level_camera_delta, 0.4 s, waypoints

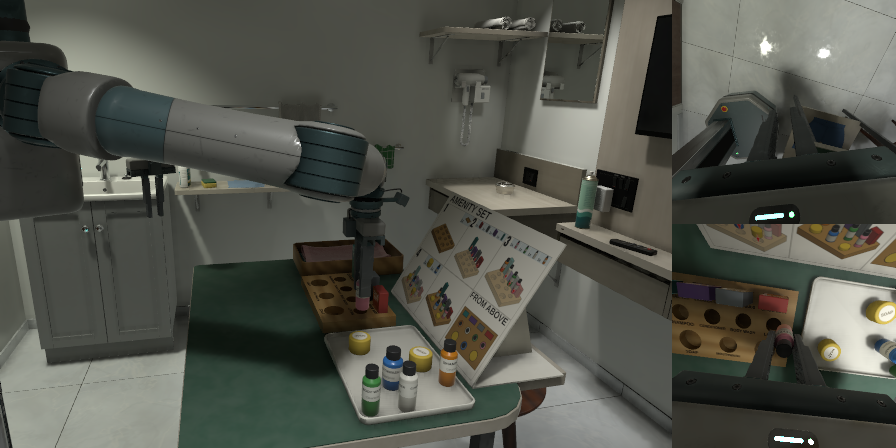R 66 433 984, -1 100 0, 24 0 -97, 29. L -539 393 1423, 0 100 0, 79 0 62, 22. Base. Camera 525, 1 28 96, 100 -2 0

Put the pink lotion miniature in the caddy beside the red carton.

R496516522500500500496 L500500499500500500500 B500500500
